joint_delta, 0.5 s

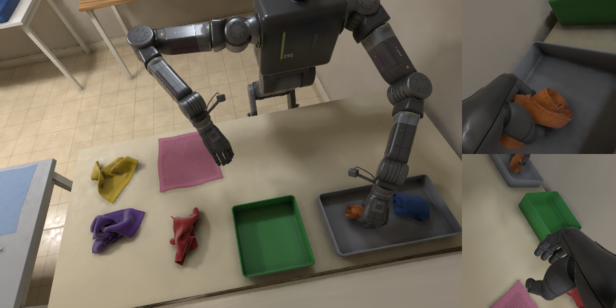R joints 52 97 -64 127 85 -40 1, 347 -348 162, 0 0 -100, 86 51 0, 41, tips 15 19 125, 21 75 126, 4 75 125, -13 76 121, -28 77 109. L joints 66 20 -76 57 60 -44 12, 642 99 24, 1 0 -100, -89 46 0, 14, tips 13 -22 125, 22 -51 126, 3 -51 126, -13 -49 123, -27 -50 109. Torso joints 325. Base. Camera 787 -311 910, -50 -1 -87, 15 98 -10

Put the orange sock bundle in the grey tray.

R500500500500500500500501t500500500i500500500m500500500r500500500l500500500 L500499500500496498507527t501514501i500473503m500472503r498473503l495473502 B500500500
